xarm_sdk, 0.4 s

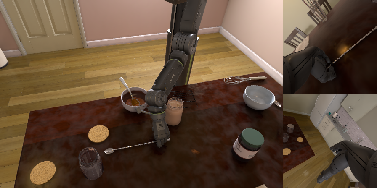R 585 22 662, 0 0 -100, 100 0 0, 81, tips 13 -10 103, 18 89 104, 3 90 105, -11 90 102, -24 88 86. L 532 488 -1, 0 0 -100, -40 -92 0, 6, tips 14 -26 90, 15 -52 91, 6 -37 62, -9 -34 55, -18 -33 50. Camera 875 815 743, -44 -57 -69, -80 61 1
right.set_servo_cartesian([584.9, 22.1, 662.3, -179.9, 0.1, 90.0])
right.set_gripper_position(850)
right.move_thumb(12.5, -10.3, 103.3)
right.move_index(17.8, 89.0, 104.3)
right.move_middle(3.3, 89.6, 105.3)
right.move_ring(-10.6, 89.9, 102.2)
right.move_little(-23.7, 87.8, 85.8)
left.set_servo_cartesian([531.9, 488.0, -1.1, -179.8, -0.1, -23.6])
left.set_gripper_position(63)
left.move_thumb(14.5, -26.0, 89.7)
left.move_index(14.9, -52.4, 91.0)
left.move_middle(5.5, -36.7, 61.9)
left.move_ring(-8.5, -33.8, 54.8)
left.move_little(-18.0, -32.7, 49.5)

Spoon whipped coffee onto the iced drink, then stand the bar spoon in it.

right.set_servo_cartesian([584.8, 22.1, 662.3, -180.0, 0.1, 90.0])
left.set_servo_cartesian([531.3, 488.0, -3.5, -179.9, -0.1, -23.6])
left.set_gripper_position(70)
left.move_thumb(14.5, -25.4, 90.8)
left.move_index(14.5, -53.3, 92.1)
left.move_middle(4.5, -36.7, 62.4)
left.move_ring(-8.5, -33.8, 56.2)
left.move_little(-17.6, -32.8, 49.9)
